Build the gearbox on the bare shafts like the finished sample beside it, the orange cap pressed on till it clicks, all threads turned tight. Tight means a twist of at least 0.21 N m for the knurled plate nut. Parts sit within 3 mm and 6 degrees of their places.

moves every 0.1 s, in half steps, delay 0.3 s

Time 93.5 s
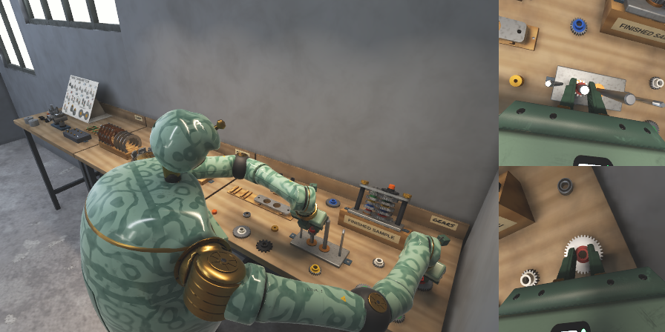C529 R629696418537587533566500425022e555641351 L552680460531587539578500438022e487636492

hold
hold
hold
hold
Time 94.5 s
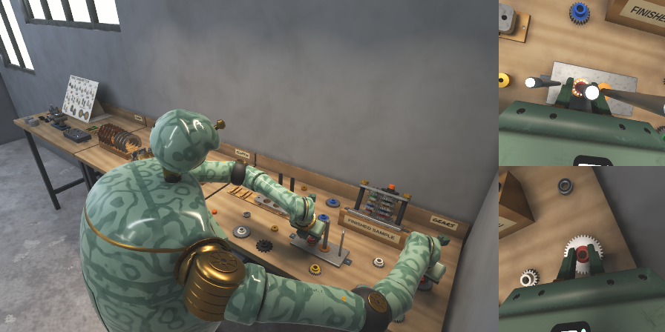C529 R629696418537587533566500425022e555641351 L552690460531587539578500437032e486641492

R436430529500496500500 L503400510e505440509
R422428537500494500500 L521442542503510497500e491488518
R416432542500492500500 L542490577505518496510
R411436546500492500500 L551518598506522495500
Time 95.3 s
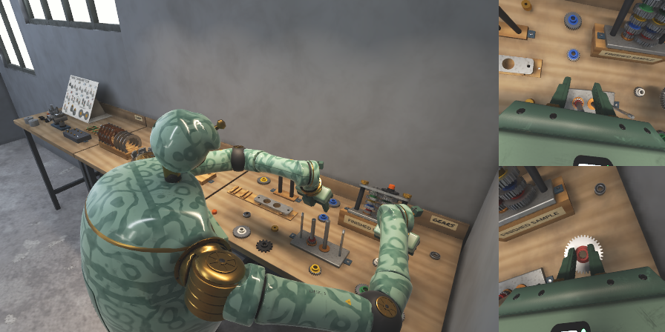C529 R610677427536587535570500429022e556635344 L558664470536585538572500431042e485631499

R406442546500492500500 L551530598505524491500
R404444547500492500500 L550532596505526491500
R404448547500492500500 L548534595505524491500
R404464547500492500500 L546536589505522491500
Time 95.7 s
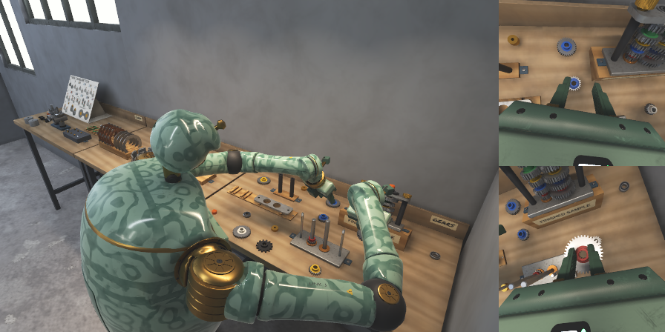C529 R588663438534586537574500432022e558629347 L571671493547582533558500418042e480636503

R410482542500494500500 L542538577504520492500
R439508529501496502500 L530536556503514495500
R470524514 L516532533503508495500
R490520503 L506520513503504497500
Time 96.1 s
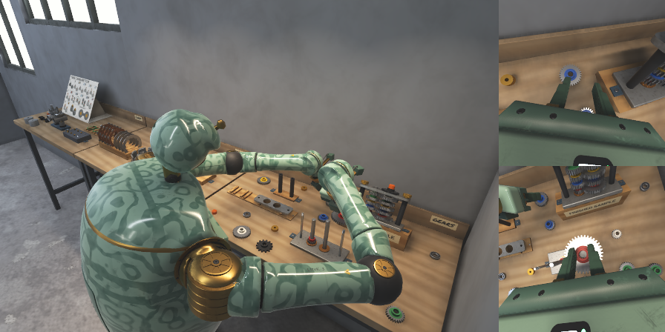C529 R569654448532587538577499437022e558622356 L582677512556579526543500410042e479638504

L501508504
hold
hold
hold
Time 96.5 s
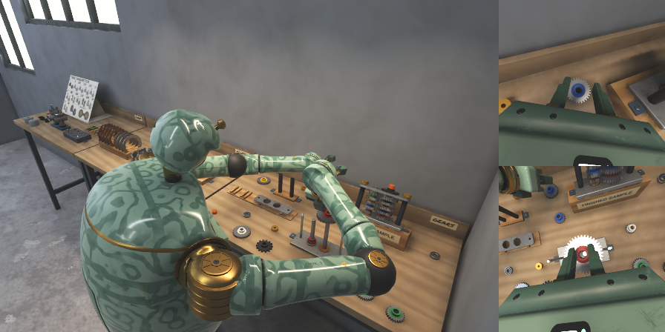C529 R561657452531587539578500438022e557623361 L587684520560577523537500407042e481639500

hold
R502502496500498500500 L499512498
R503506495 L497526497
R503514497 L497536497
R500522500 L499536498
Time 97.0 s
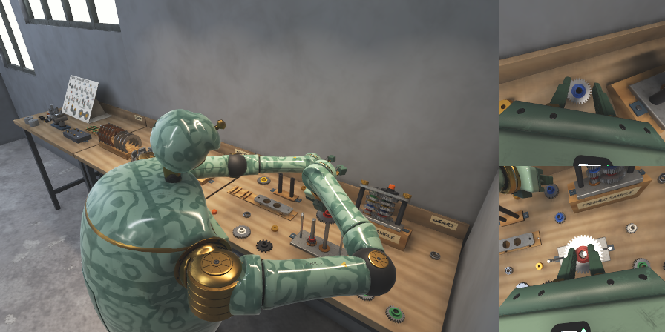C529 R561657452531587539578500438022e557623361 L587684520560577524537500407042e482639500

R497530500 L499530498
R499536498 L499520498500500500460
R499554498
R499566498
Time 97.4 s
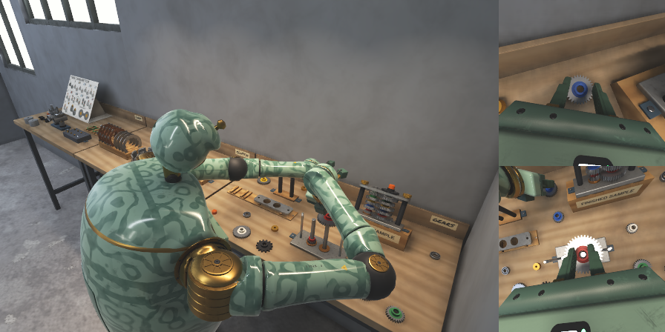C529 R561660452530587540579500439022e557626360 L587690520560577524537500407042e482641498

R500574500
R500576500
R500572500
R500564497 L500500500
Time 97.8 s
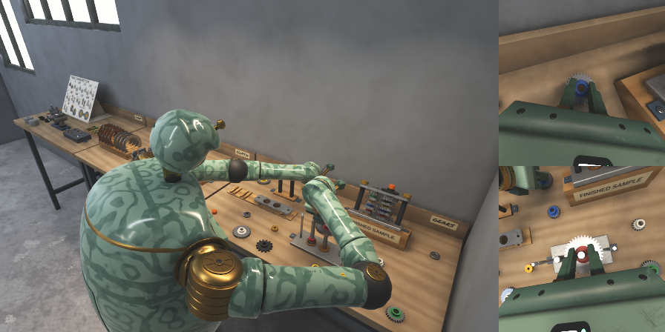C529 R561672452530587540579500439022e556633359 L587693520560577524537500407022e482642497

R500546497
R499532498499500498510
R500516500499500498509
hold
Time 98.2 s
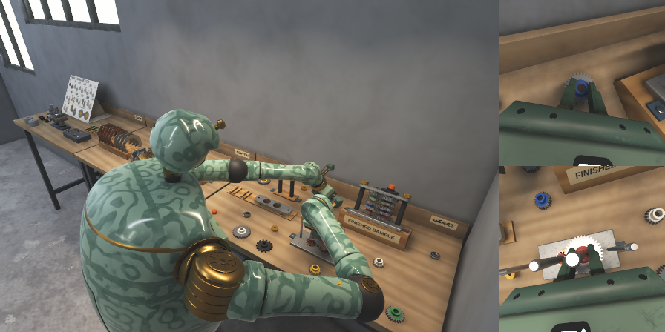C529 R561687452530587540579500439022e554642358 L587693520560577524537500407022e482642497

R499500498
hold
hold
hold
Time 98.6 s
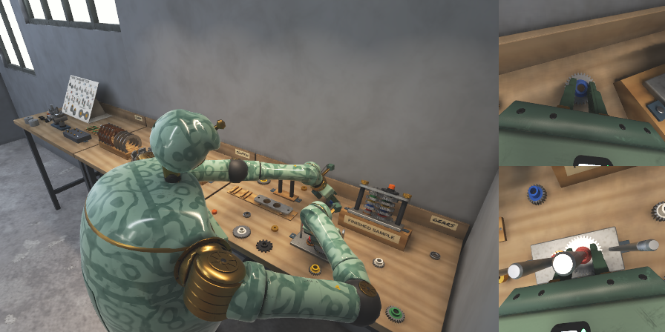C529 R561692452531587539579500439031e553644358 L587693520560577524537500407022e483642497

R492488491 L500484500
R484474480 L499462498
R476452470 L497432493
R478436464 L493414482499498498500
R498428460500496500500 L488406466500496500500
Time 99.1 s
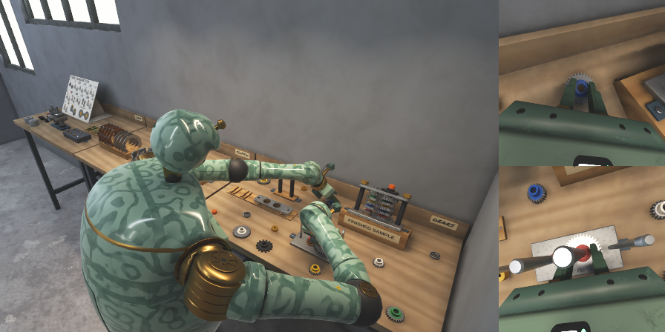C529 R560691451531587539579500439031e553644358 L587692520559577524537500407022e482642497

R526434456500492500510 L484410449500494500500e489468524
R548452445498486501500 L479422432500490500500
R561470432498484501500 L471434420500488500500
R566486426500484500500 L469450412500488500500
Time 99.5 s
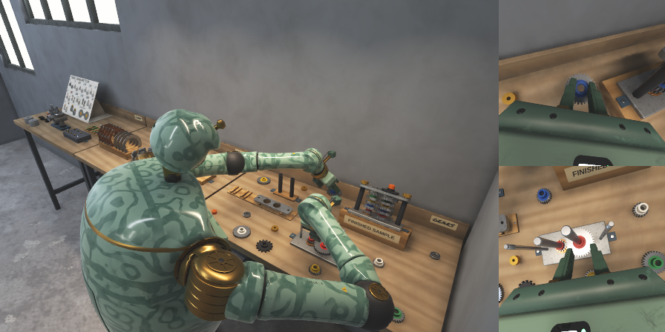C529 R558679444531586540580500440031e556637351 L585677516559577524538500408022e480637503

R566490426500482500500 L468460407500488500500
R569494426500482500500 L467468403500486500500
R567496427500484500500 L466474401500486500500
R563504431500484500500 L466476398500486500500
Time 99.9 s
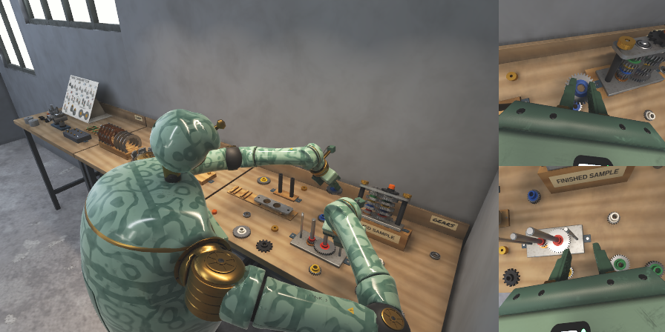C529 R571672429525587543587500450041e555633335 L579662499557576530546500411022e479633505

R556508439500484500500 L465476400501484502500
R537516457500490500500 L466480401500484503500
R521520475499494498500 L466482401498486501500
R508514491 L466486404500486500500
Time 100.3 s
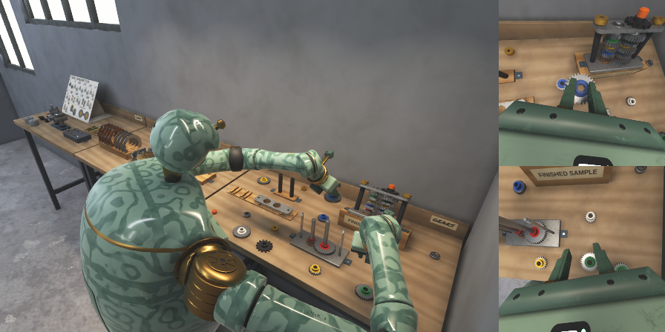C529 R585672414519587546592500461041e552632321 L571657478554576535555500416022e483632501

L468494413500488500500
L478504438500492500500
L487512462500496500500
L493510482
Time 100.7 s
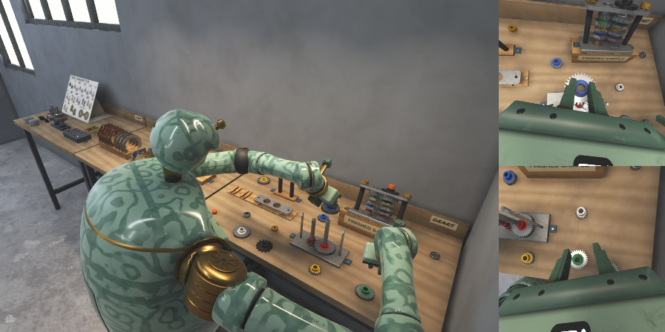C529 R589675409518587547594500465041e550633318 L564654458550577541563500423022e490629491

L496504495500498500500
R499498498
hold
L499498498
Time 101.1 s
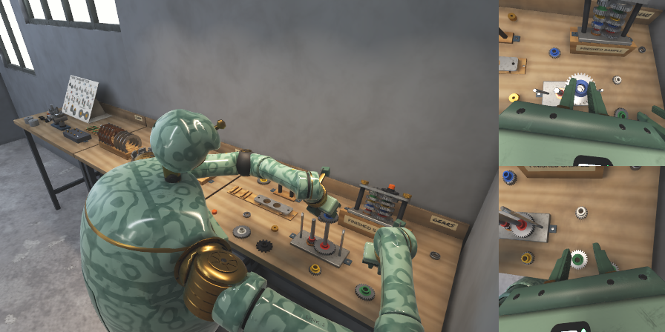C529 R589676409518587546594500465041e550633318 L562656451548577542566500425022e493628485

L499510498
L499522498
L497536500
L497548500
L499564498
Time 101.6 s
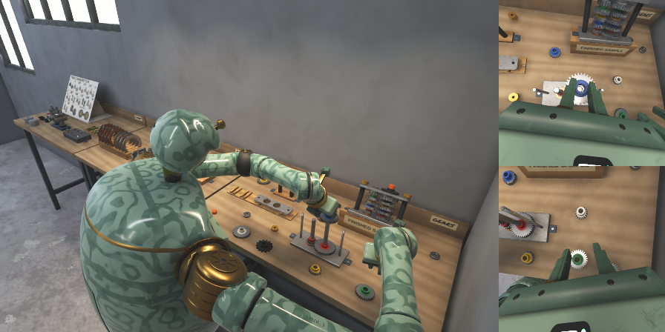C529 R589675409518587547594500465041e550633318 L562657451548577542566500425022e493628485

L499574498
L497578500
L497572500
L497554500
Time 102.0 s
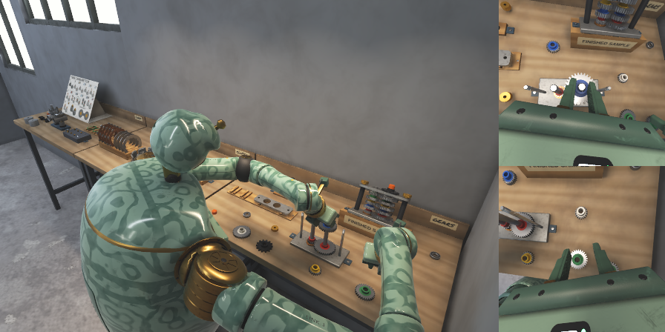C529 R589675409518587546594500465041e550633318 L562666451548577543566500425022e491634485

L497536500500502500510
L497516500500500500509
hold
L499500498
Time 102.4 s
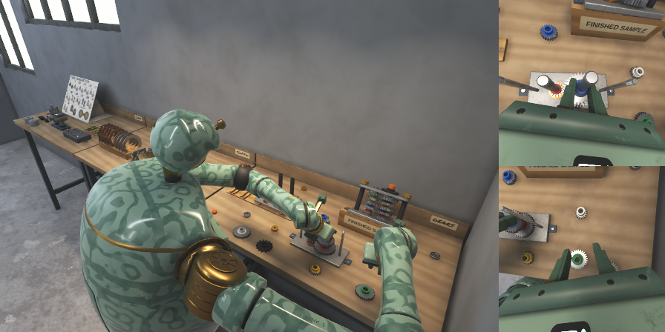C529 R589675409518587546594500465041e550633318 L562683452548577543566500425022e489642484

hold
hold
hold
L500480500
L500458500
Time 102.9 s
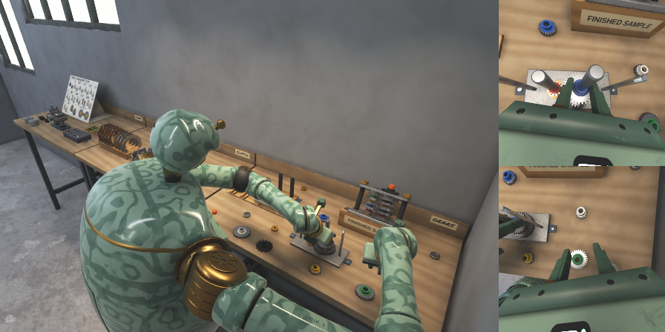C529 R589675409518587546594500465041e550633318 L562685451548577543566500425031e489644484

L500430500
L500410500
L500396500
L501398507500502500500
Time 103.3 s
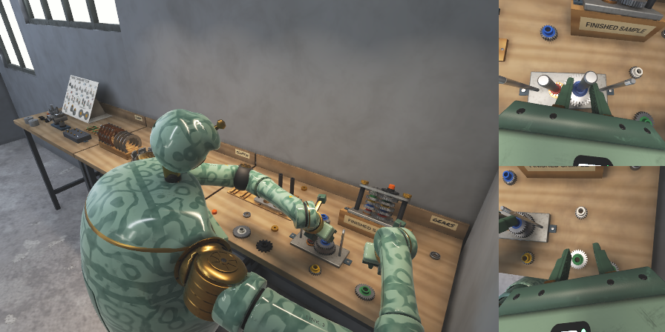C529 R589675409518587547594500465041e550633318 L562680451548577543566500425031e490642484

L507434541498510504500
L516474577493518508510
L519504600492522509500
L520516604493522508500
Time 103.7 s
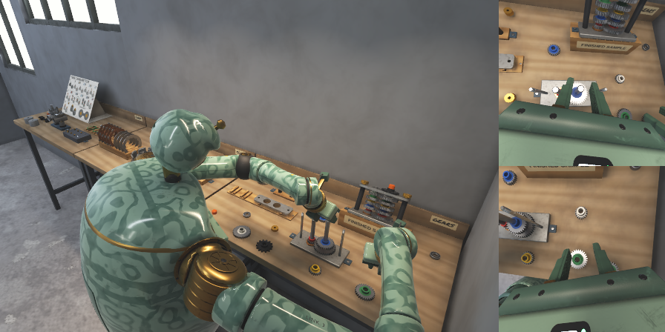C529 R589675409518587547594500465041e550633318 L562661452549577542566500425031e492631486

L519524600495524509500
L518530596495524509500
L518546591496522508500
L516562583495518507500
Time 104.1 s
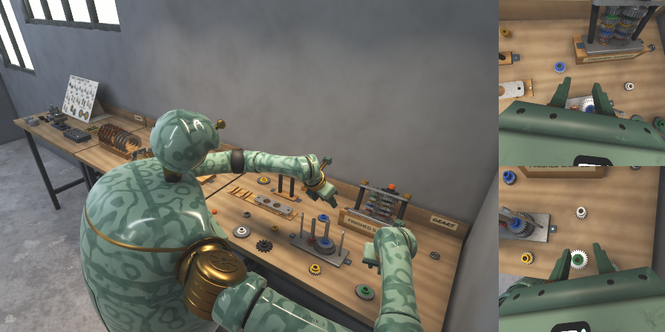C529 R589675409518587546594500465041e550633318 L566659470549581531554500416041e485633498

L508576558497514505500
L505580537500510503500
L503568516
L498548504
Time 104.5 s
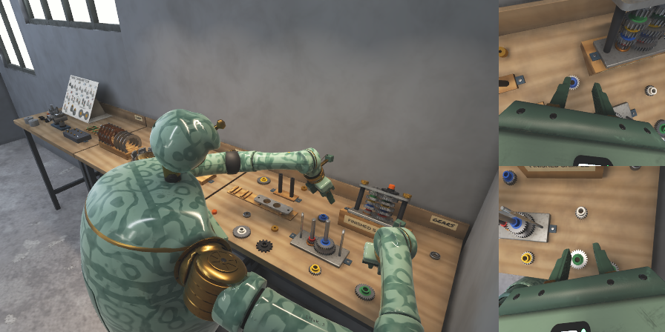C529 R589675409518587546594500465041e550633318 L571671492547586520539499408041e479637505

L499524498500500500500
hold
hold
hold
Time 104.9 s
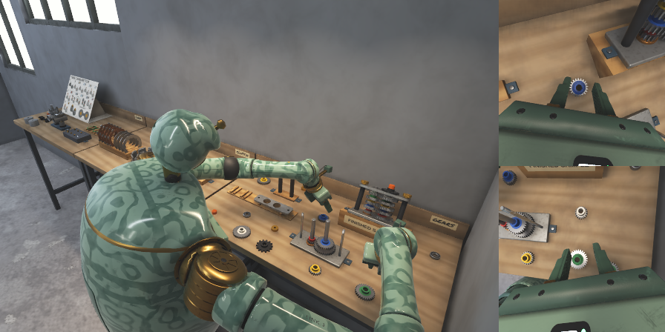C529 R589675409518587546594500465041e550633318 L571683495547587518536500407041e476644504

hold
R480496501500496500500 L499512498
R456494500500490500500 L497526500
R428492500500482500500 L497536500
R406488499500476500500 L497536500
R391488499500470500500 L499530498
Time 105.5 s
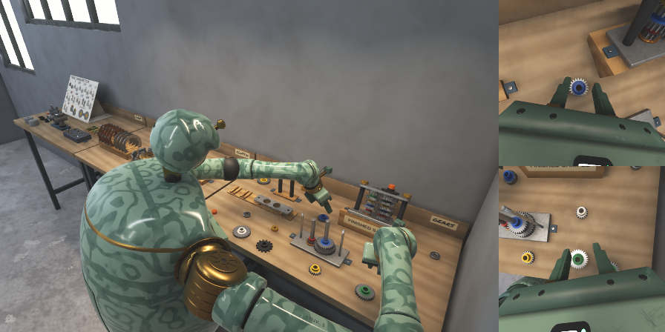C529 R588675409517587547594500466041e550633317 L571685495547587518536500407041e476644504

R385492498500468500500 L499522498500500500460
R386498500498470501500
R398502501500474503500
R425510499500480503500
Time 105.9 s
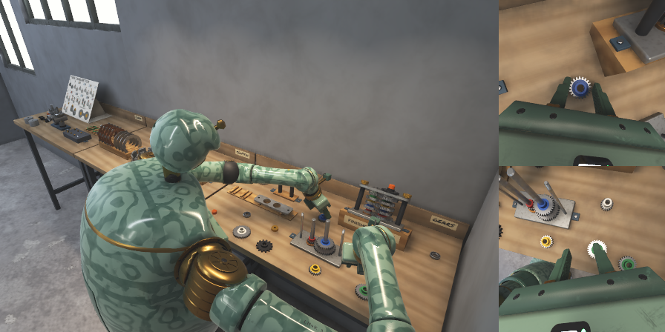C529 R570673410510587549598499481041e547632312 L571693495546587518536500407041e475648503

R453518499500488500500 L498496501
R479514499500494500500 L498480501
L499458498
L498432494500498500500
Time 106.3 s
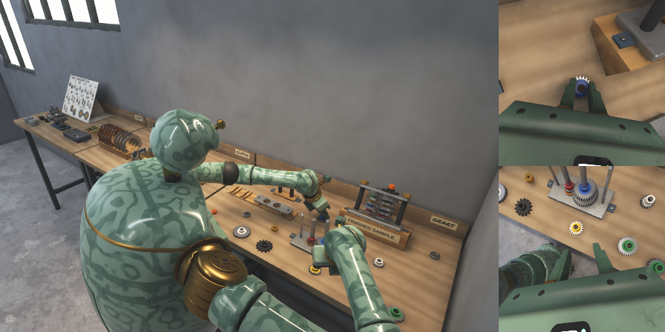C529 R550673410500587550600500500041e546632310 L571694495546587518536500407022e475648503

L494412487500496500500
L486400473500490500500
L477406459500484500500
L469418440500478500500
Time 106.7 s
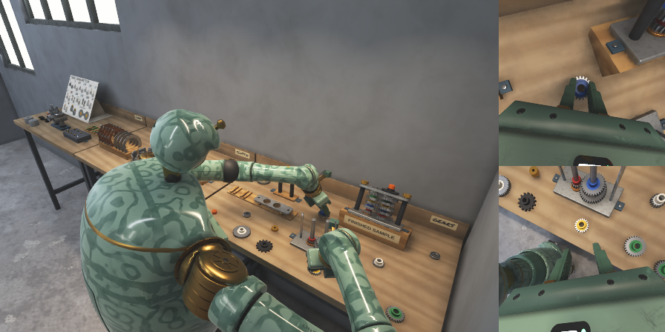C529 R547675410499587550600500502041e546633310 L571686495546587518537500407022e476645504

L464434427501474502500
L456452414501468502500
L452466410501466502500
L452480410500466503500
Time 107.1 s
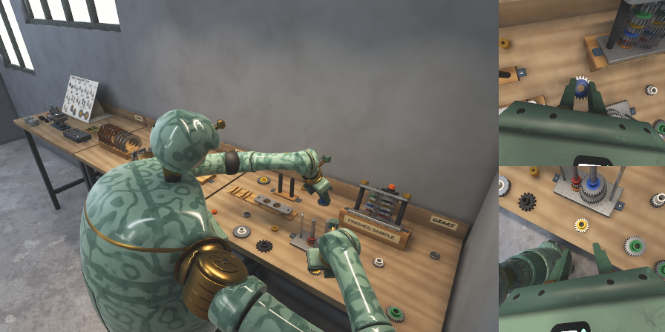C529 R547675410499587550600500502041e546633310 L567669488545586522545499411022e478637505

L456488417498468501500
L468504441500478500500
L479514465500486500500
L490512485
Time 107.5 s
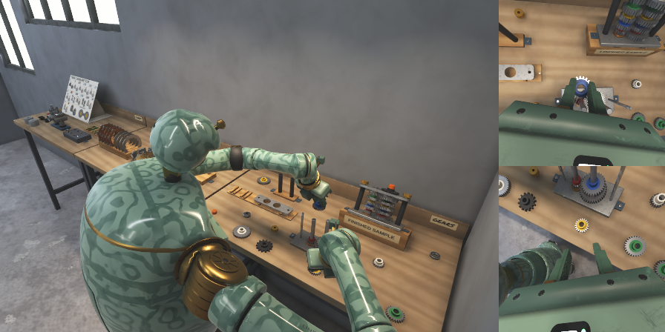C529 R547675410499587550600500502041e546633310 L557660468538586533566500425022e485629499

hold
hold
L499500498
hold
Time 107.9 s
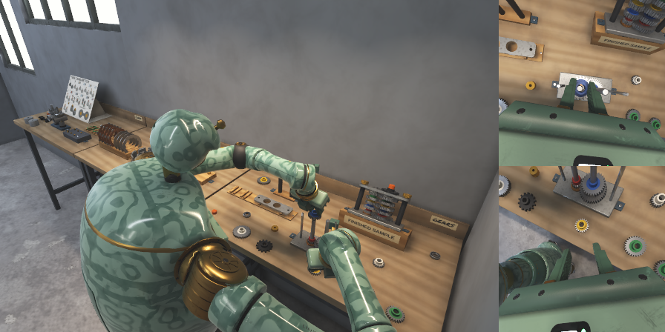C529 R547675410499587550600500502041e546633310 L552661460534586537574500433022e488626495

L499506498500504500500
L496514498500506500500
L497524500
L497532500500502500500
L499550498
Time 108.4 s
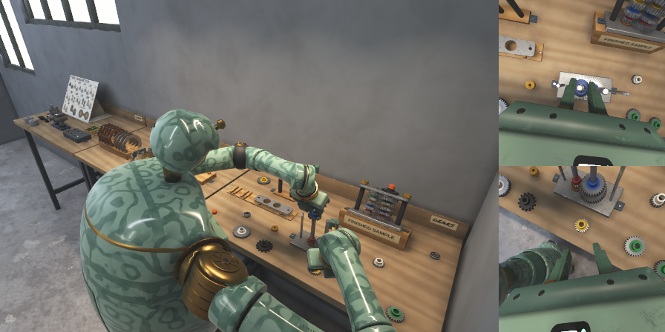C529 R547675410499587550600500502041e546633310 L552662459534587537573500432022e488626495

L499564498
L497570500
L497566500
L497550500
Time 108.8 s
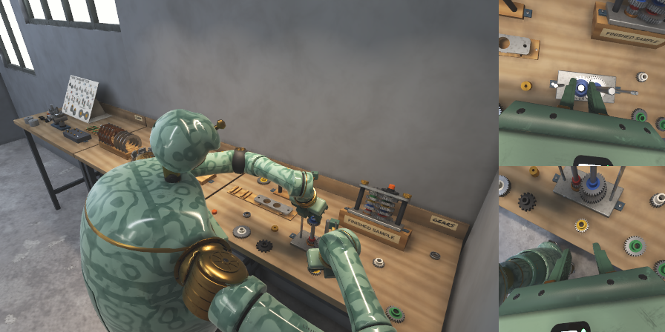C529 R547675410499587550600500502041e546633310 L552670459535587536572500431022e487632495

L497534500500500500510
L497518500500500500509
hold
L499498498
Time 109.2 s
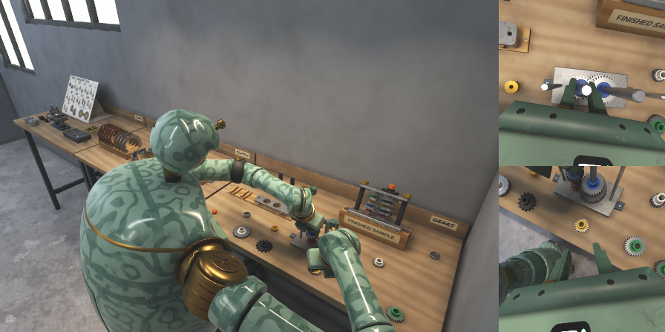C529 R547675410499587550600500502041e546633310 L552683459535586536572500431022e485641494

hold
hold
hold
L500480500
L500456500
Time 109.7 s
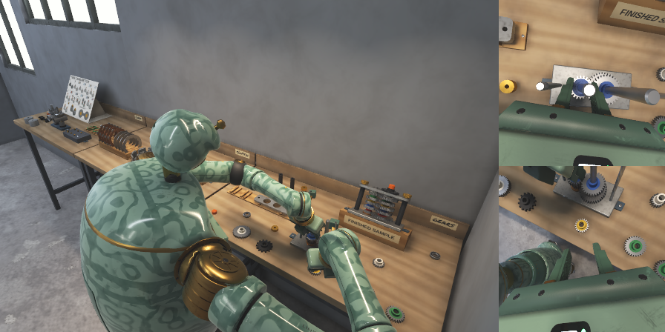C529 R547675410499587550600500502041e546633310 L552686459535586536572500431031e485642494

L500428500
R498500501 L498408501
R499504514 L498394504
R500508531 L492396512
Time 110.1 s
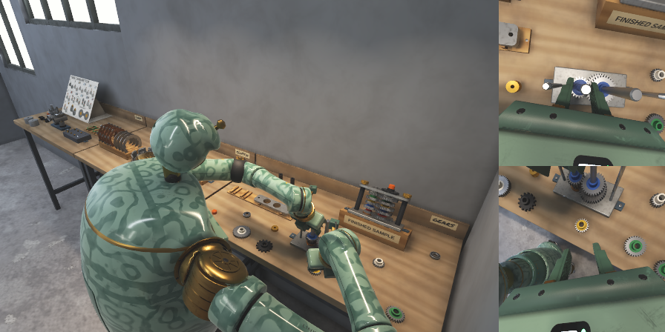C529 R547675410499587550600500502041e546633310 L552681459535586536572500431031e485640494

R500514551 L473432545
R501520568 L453470579498498501510
R501528574 L442498596498496501500e437508577
R501532568 L440510600501496502500e427522575
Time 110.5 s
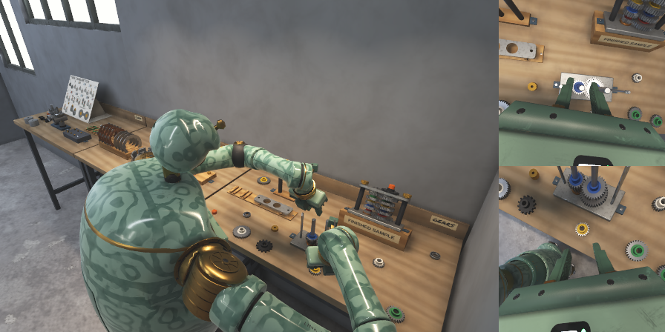C529 R547677414499587550600500502041e547635313 L551659461535586536572499430031e487625496

R501532543 L442518596501496502500
R501526520 L443518595
R499516508 L444520599
L448520601501496502500
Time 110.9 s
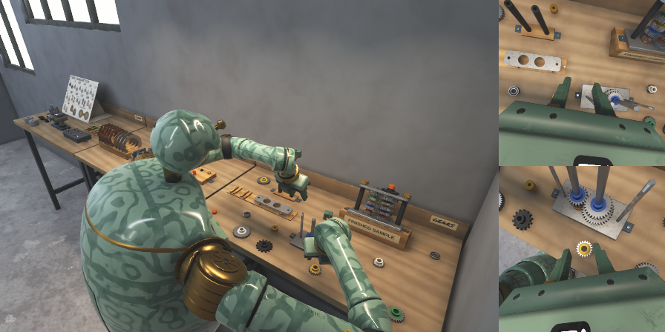C529 R548683429499587550600500502041e552641328 L539658481535586536573500432041e475625512

L455520603
L458518604500496500500
L462518606e418526523
L466516607500498500500
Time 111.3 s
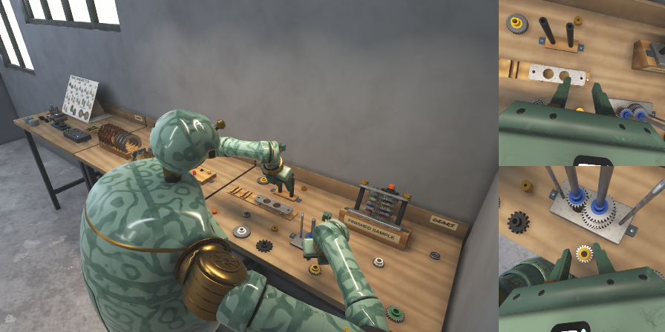C529 R548686430499587550600500502041e551644331 L529662502533587537575500433041e457630524

L472518608
L475518608502496499500
L478518606
L480518606
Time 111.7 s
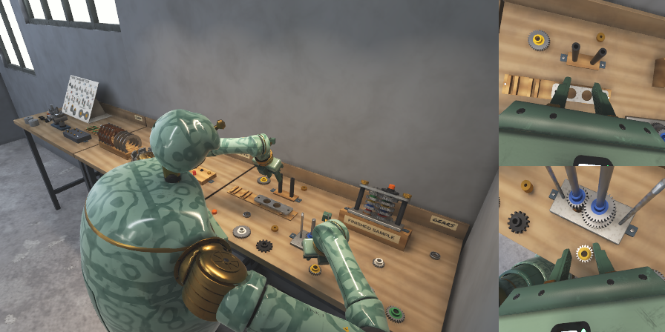C529 R548686430499587550600500502041e551643330 L521666525533587537576500435041e439635529

L482524608500498500500
L483532606
L484542595502498499500
L486552578503498500500
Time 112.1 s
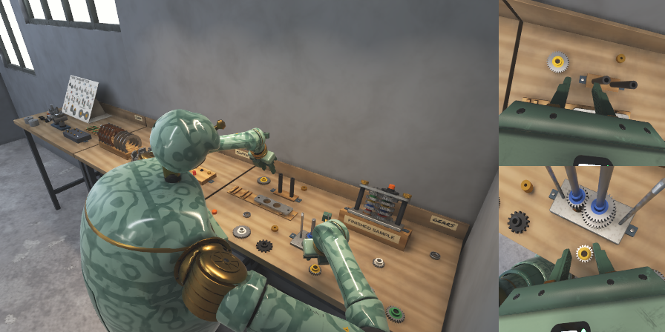C529 R548686430499587550600500502041e551643330 L517671548532587538577500436041e429636531

L491550549
L497540518
L501524502
L500508497
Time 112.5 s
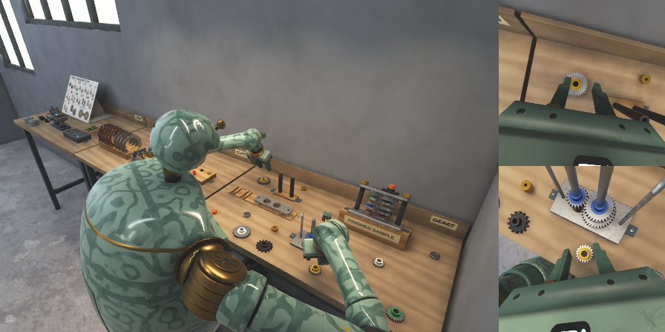C529 R548686430499587550600500502041e551643330 L514680567531587539578500437041e426638531

hold
hold
R499514498
R499528498
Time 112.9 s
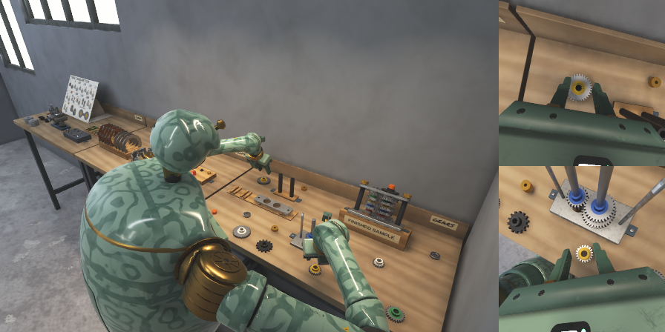C529 R548686430499587550600500502041e551643330 L514684568531587539578500437041e426640530

R499538498
R499538498
R499532498
R500520500
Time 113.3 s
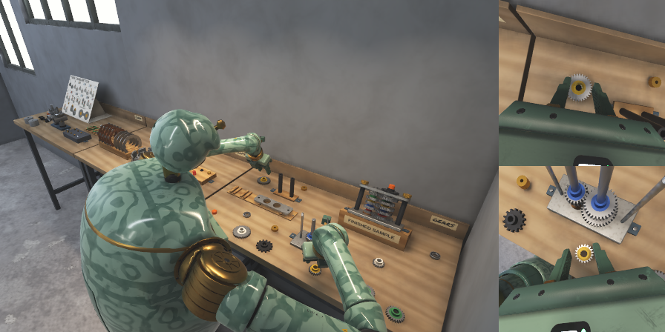C529 R548690430499587550600500502041e551645330 L514684568531587539578500437041e426640530

R500510500
hold
hold
R499498498500500500460
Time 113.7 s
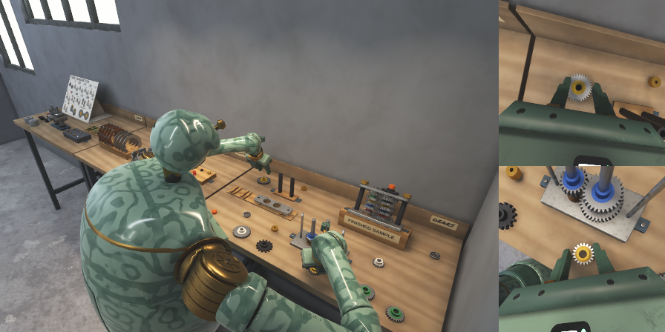C529 R548696430499587550600500502041e549648330 L514684568531587539578500437041e426640530

hold
hold
R500500500
R500498500
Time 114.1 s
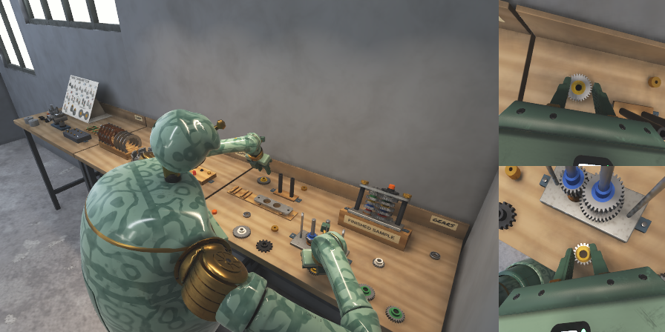C529 R548696430499587550600500502022e549649330 L514684568531587539578500437041e426640530

R498486504500506500500
R493470508500512500500
R489448514500520500500
R486430524500526500500
R488420533500530500500
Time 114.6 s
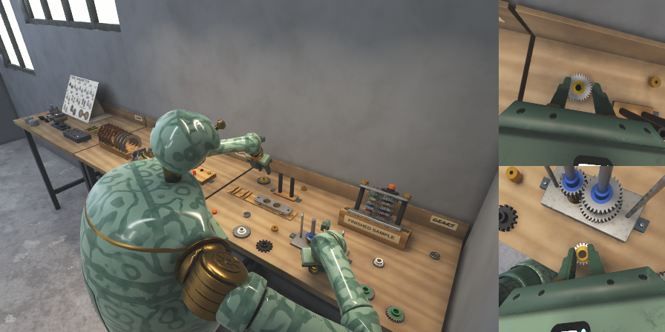C529 R547694431500587550600500499022e549648330 L514685568531587539578500437041e426640530

R492416540500532500500
R498414548500534500500
R504416556500534500500
R513422564502532499500
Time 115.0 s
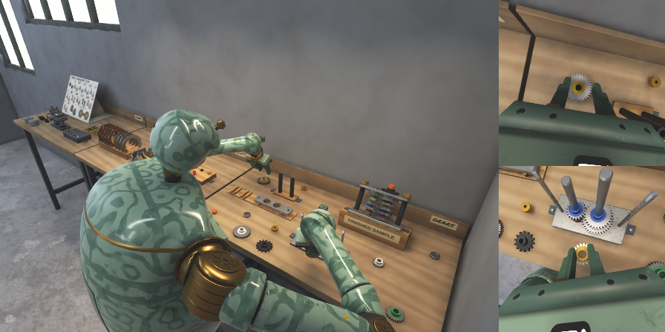C529 R545682435508587549599500483022e553643337 L514684568531587539578500437041e426640530

R520434569503530500500
R523458569501528502500
R520486563500524500500
R512512540502514499500
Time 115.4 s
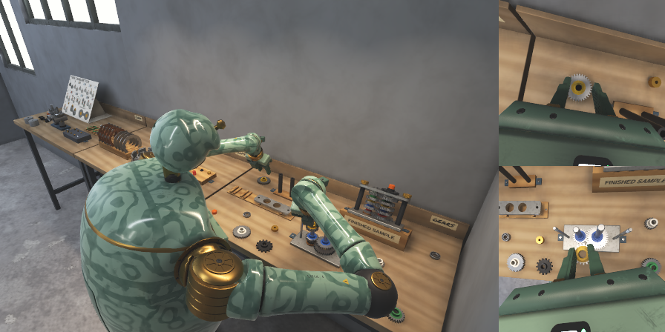C529 R547663449521587545591500458022e557631354 L514684568531587539578500437041e426640530

R504524515502506499500
R500522500
hold
hold
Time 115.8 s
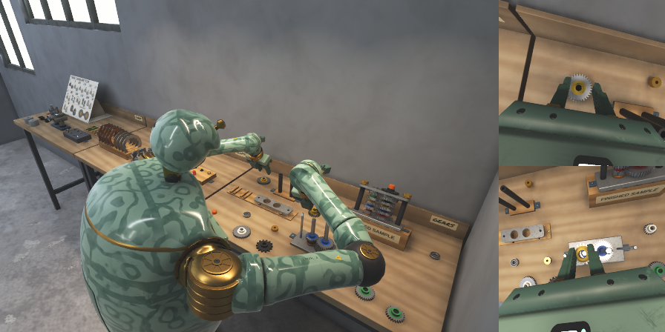C529 R551662460527587541583500445022e556626368 L514685568531587539578500437041e426640530

hold
R500510497 L500512500
R500524497 L498526501
R500538497 L497536500
